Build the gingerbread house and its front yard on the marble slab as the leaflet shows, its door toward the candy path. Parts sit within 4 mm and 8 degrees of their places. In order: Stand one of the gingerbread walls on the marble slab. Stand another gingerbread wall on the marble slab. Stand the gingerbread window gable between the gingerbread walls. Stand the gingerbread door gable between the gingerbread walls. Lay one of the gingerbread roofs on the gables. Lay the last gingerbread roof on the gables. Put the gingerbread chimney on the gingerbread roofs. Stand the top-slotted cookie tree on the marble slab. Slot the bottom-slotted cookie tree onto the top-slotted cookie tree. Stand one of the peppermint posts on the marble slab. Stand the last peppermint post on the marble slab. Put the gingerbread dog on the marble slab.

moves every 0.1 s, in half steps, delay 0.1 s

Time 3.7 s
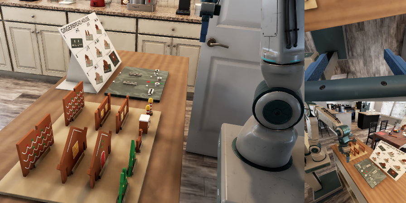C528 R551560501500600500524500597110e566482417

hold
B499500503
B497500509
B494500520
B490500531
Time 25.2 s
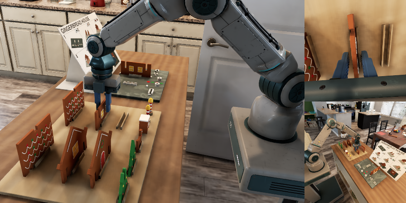C528 R462617452501600500598499483006e530513418

hold
R500496500
R500482500
R500466503499498502500
R504460521499488502500
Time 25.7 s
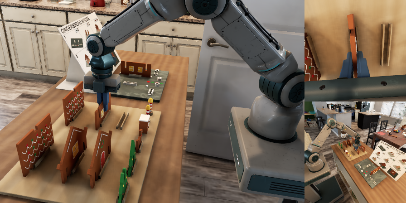C528 R462616452501600500598499483006e530513418

R509462544500476500500
R515474564500466500500
R516484569500462500500
R517494570500462500500
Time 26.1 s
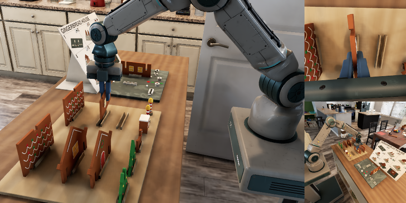C528 R464608461500600500600500501006e533508426

R517496568498462499500
R516496565498462499500
R515496564500462500500
R516498562500462500500
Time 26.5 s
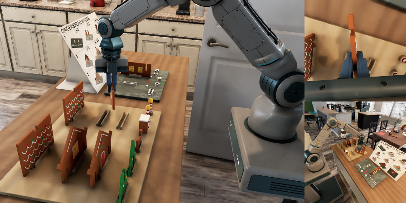C528 R467607475501600499596500527006e534508435

R514498561500462500500
R514498561498460499500
R514498561498460499500
R514498561500462500500
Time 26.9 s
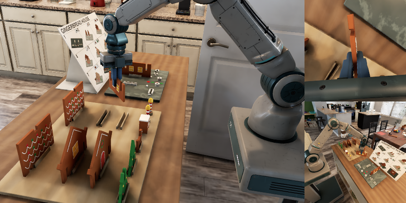C528 R470607485501600499587500550006e534508442

R516498559500462500500
R516498559500462500500
R514498561500462500500e501510536
R515496564500462500500
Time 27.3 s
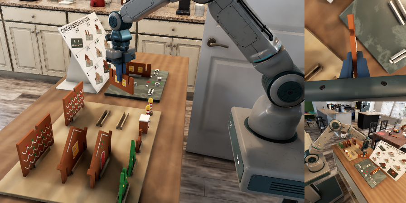C528 R474607499502600499567500574006e535509452

R515496564500462497500
R516498565500462497500
R517500568500460500500
R517500570500460500500
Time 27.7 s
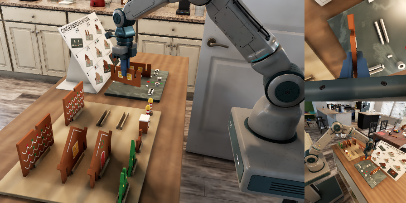C528 R477606512504600499545500589006e536512461

R519504572501462498500
R514518558501470498500
R509524542500478500500
R504518521
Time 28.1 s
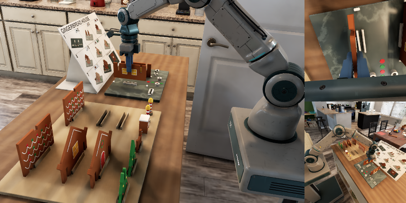C528 R480608524505600499524499597006e536515468

R501506508500496500500
hold
hold
R501510498
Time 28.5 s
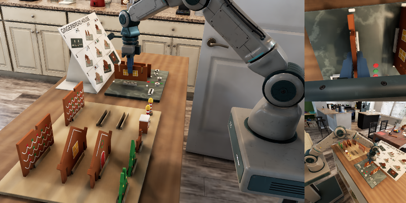C528 R481610527505600500519500598006e536517470

R501518498
R501522498
R499518502
R496510502
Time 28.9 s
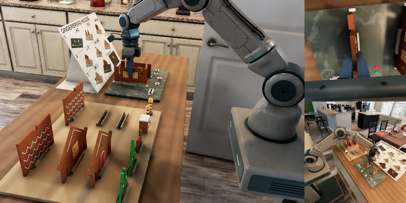C528 R481614527505600499519500598006e535518471

R494504501
R496502499500500503500
R500504500501500506500
R503506500501500506500
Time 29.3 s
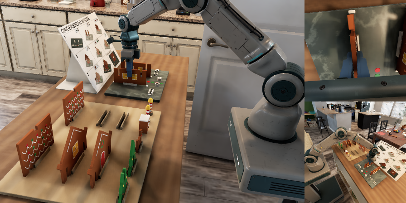C528 R480615527504600500519499598006e535518471

R503506500501500506500
hold
hold
hold
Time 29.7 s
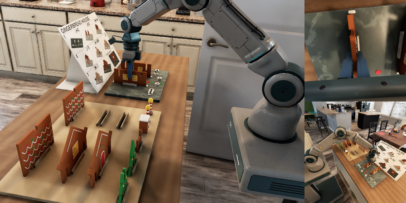C528 R480616527500600500519500598006e536517471

R500500500500500500515
hold
hold
hold
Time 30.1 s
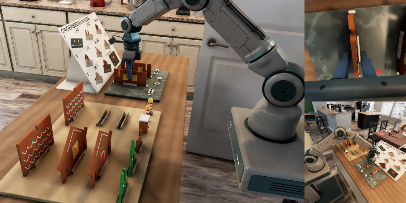C528 R480616527500600500519500598021e536517471

R500498500
R500484500
R501466498
R501442496500502500500
R498432486500504500500
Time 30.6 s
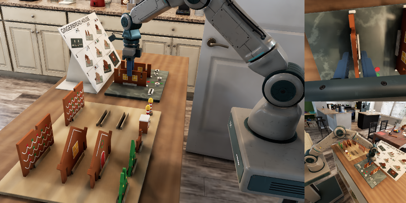C528 R480610527500600500519500598021e537515470

R490442453500514500500
R482460417500524500516
R478476393500530500500
R477484390500532500500
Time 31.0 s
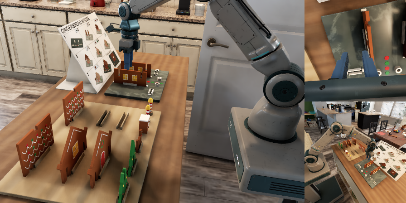C528 R477600513500600501533499594037e539508459

R480488393500534500500
R479488392500534500500e500480430
R479488392498536499500
R477488390498538499500
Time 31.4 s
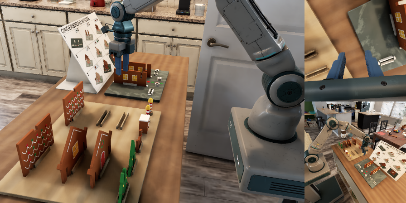C528 R473598493500600501552499585037e540504449

R479488394500538500500
R479488394499538502500
R479488394499538502500
R478490396498538499500
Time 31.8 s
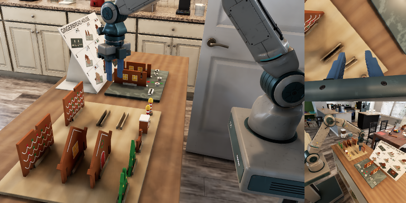C528 R468595469500600501575500566037e541501434

R478488396498538499500
R478488396500538500500
R481488396500538500500
R481488396500538500500
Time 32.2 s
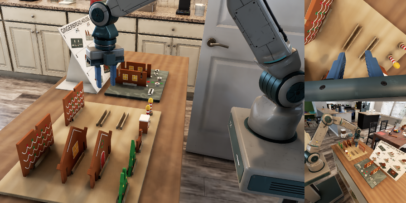C528 R463593448500600501590499543037e541501423

R479490394500538500500
R478490393500538500500
R477488390499536502500e498516443
R479488392497536500500e498520443
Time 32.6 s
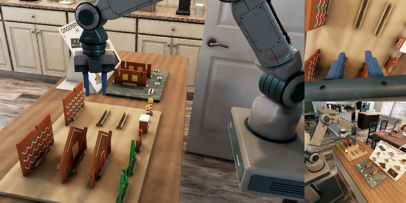C528 R459591426500600501598500518037e541504412

R479488392498534499500
R478488393500534500500
R479492394500532500500
R482498401499528502500
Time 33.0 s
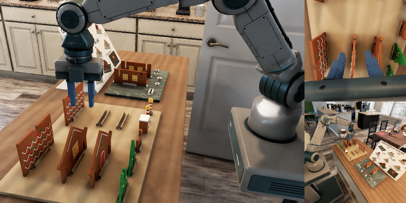C528 R454588404500600501600500494037e540509401

R485510424499520502500
R489518452500514500500
R494514478
R498506493
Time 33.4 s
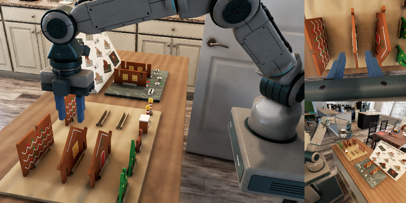C528 R452591393500600501599500483037e538513397

hold
hold
R500516500
R500532503
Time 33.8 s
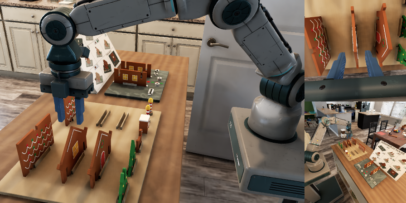C528 R451592393500600501599500483037e538514396

R500548503
R499550502500502500486
R500546500
R500536500
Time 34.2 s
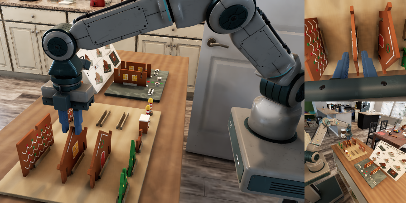C528 R451602393500600501598500482023e536517395

R502520501
hold
hold
R500500500500500500477
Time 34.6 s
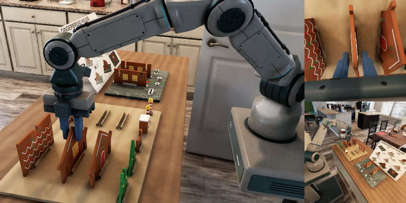C528 R452604393500600501598500482023e535517395

R500500500
hold
hold
R500496500
R500482500
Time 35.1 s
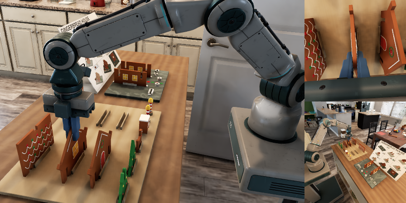C528 R452604393500600501598500482006e535517395

R499466504
R504456528
R507456558
R510466587
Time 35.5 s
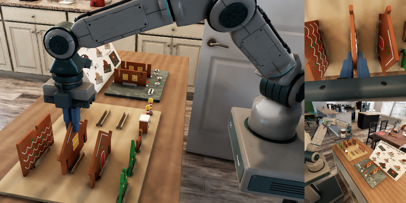C528 R452597398500600501598500482006e537513398

R512476604
R513484612
R514484615
R512486617
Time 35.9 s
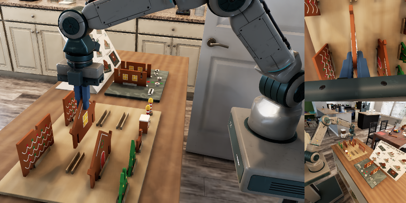C528 R455593420500600501598500482006e538508407

R512486614e499486542
R512488614e496490542
R512486614e495492546
R512486617e493494550
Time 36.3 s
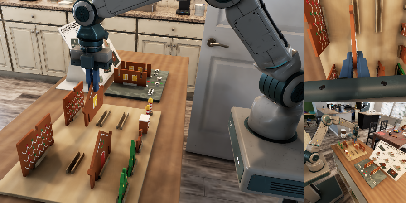C528 R457590440500600501598500482006e538506414

R514486615e493498550
R515486614
R514486615
R512486614
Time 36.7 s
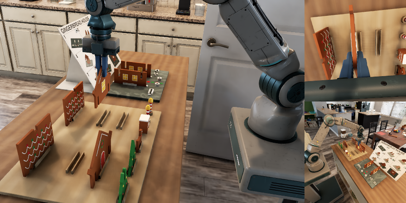C528 R461587467500600500598500482006e536505427

R512488614
R512486614500502500500
R514486615
R514486615
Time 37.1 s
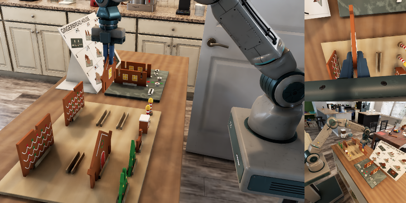C528 R464584490501600500598499482006e534508440

R514486615
R514486615
R514488615
R512488614
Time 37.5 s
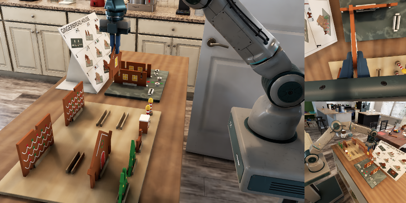C528 R467582513501600500598499482006e531514454

R512488614
R513490612
R512496607
R509508582
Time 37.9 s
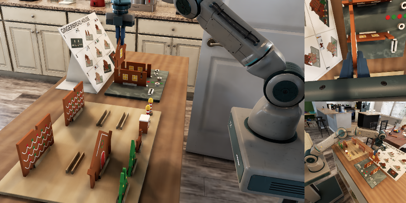C528 R469580536501600500598499482006e530526473

R506520552
R502516521
hold
R500500500
